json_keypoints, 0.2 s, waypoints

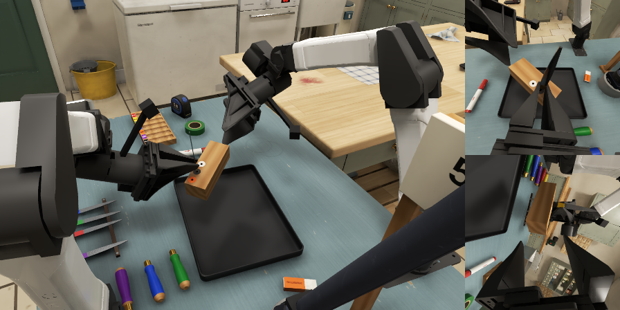R 365 -3 173, -21 92 -33, -52 19 83, 75. L 287 95 177, 0 -90 -43, -98 10 -19, 11. Camera -200 202 568, 75 -29 -60, -34 -94 3
{"right": {"points": [389.8, -113.4, 213.1, 389.6, -11.8, 133.7, 340.5, 5.8, 212.7]}, "left": {"points": [287.4, 203.6, 228.3, 271.8, 96.8, 173.7, 301.8, 93.8, 179.6]}}

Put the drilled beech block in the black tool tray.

{"right": {"points": [383.7, -125.0, 217.2, 387.4, -25.3, 135.5, 329.2, -8.5, 208.2]}, "left": {"points": [290.4, 192.5, 232.2, 274.4, 87.4, 175.6, 295.4, 84.4, 179.2]}}
